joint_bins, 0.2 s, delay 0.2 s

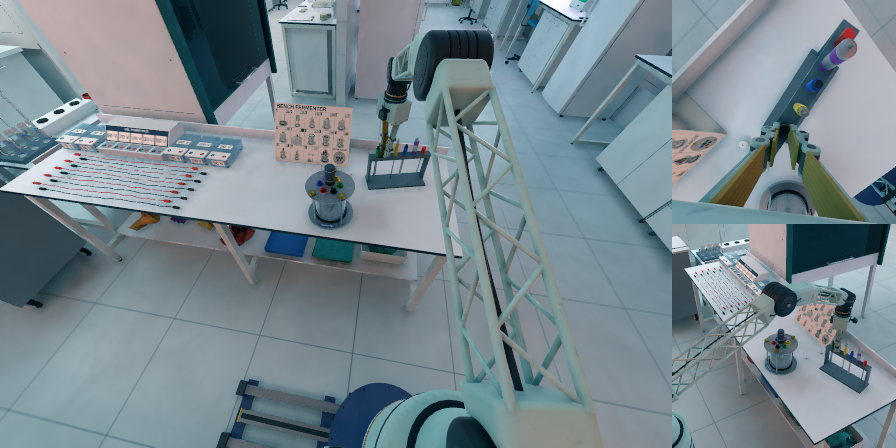R joints -9 67 48 0 65 58, 1077 170 188, 0 0 -100, -76 -66 0, 17. Torso joints 241. Base. Camera 55 224 865, 62 11 -78, 18 -98 0

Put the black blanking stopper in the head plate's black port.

128 125 126 128 133 128 0 128 128 128 128
